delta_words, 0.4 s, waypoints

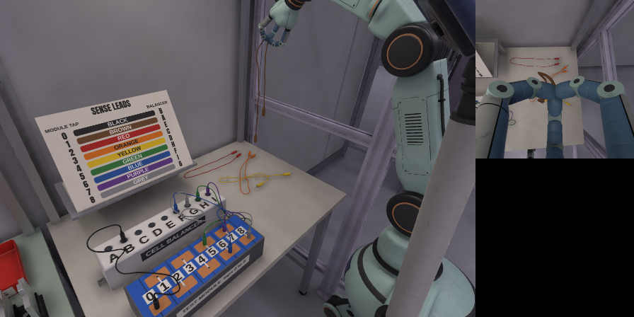R 110 135 974, -36 77 52, 93 24 28, 0, tips 0 -6 134, 7 4 133, -8 5 133. Base. Camera 742, 2 54 84, 100 -3 0

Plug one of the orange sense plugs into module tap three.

R right 0t500506495i492495493m510494493 B500500500
